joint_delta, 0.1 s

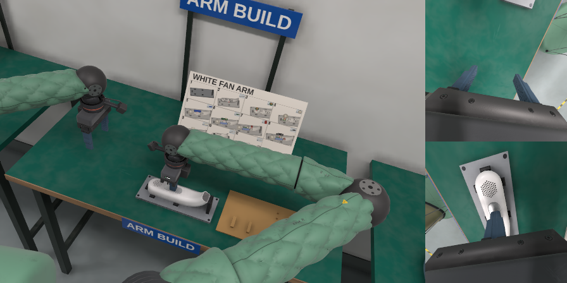R joints -50 93 44 133 86 -84 -2, 510 -460 59, 1 0 -100, 73 -68 1, 0. L joints 98 2 -93 86 97 -88 131, 706 -272 153, 1 0 -100, -74 67 0, 80. Torso joints 560. Base. Camera -143 -172 964, 61 -38 -69, -41 -90 13

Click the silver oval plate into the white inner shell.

R491502491497494514500500 L501499501498501499499500 T498 B500500500
